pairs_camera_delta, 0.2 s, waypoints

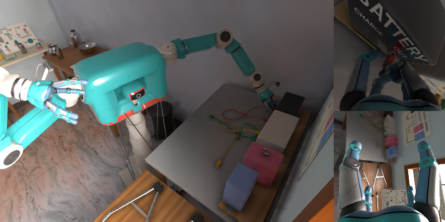R -270 -25 579, 89 25 39, 21 53 -82, 126, tips 0 -73 123, 72 0 123, 0 72 123, -72 0 123. L 631 -22 1122, 59 80 11, 48 -24 -84, 0, tips 0 -16 97, 19 0 123, 0 16 74, -19 0 123. Base. Camera 834, -10 -75 -65

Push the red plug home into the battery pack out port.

R: position x=+0 y=+0 z=+0 | L: position x=-18 y=-5 z=+15 rotation rx=-0.6 ry=-0.2 rz=-0.1 thumb thumb_x=+0 thumb_y=-8 thumb_z=-12 index index_x=+0 index_y=+0 index_z=+0 middle middle_x=+0 middle_y=+1 middle_z=+5 ring ring_x=+0 ring_y=+0 ring_z=+0 | base forward=+0 left=+0 turn_left=+0.0
